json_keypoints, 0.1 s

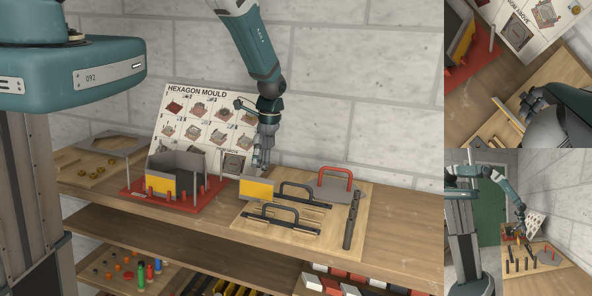R 312 491 121, -4 -60 -80, 5 80 -60, 65, tips 15 -10 124, 23 69 99, 5 71 104. Base. Camera 476 -495 553, -25 90 -35, 96 27 3
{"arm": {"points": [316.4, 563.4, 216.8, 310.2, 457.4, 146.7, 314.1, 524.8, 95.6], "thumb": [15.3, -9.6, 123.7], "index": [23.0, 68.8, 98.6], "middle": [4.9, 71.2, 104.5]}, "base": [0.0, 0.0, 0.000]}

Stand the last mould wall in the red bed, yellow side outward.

{"arm": {"points": [316.0, 563.6, 216.9, 310.7, 468.2, 138.7, 313.4, 514.2, 103.9], "thumb": [14.3, 23.4, 125.7], "index": [23.0, 68.9, 98.7], "middle": [4.9, 71.4, 104.5]}}
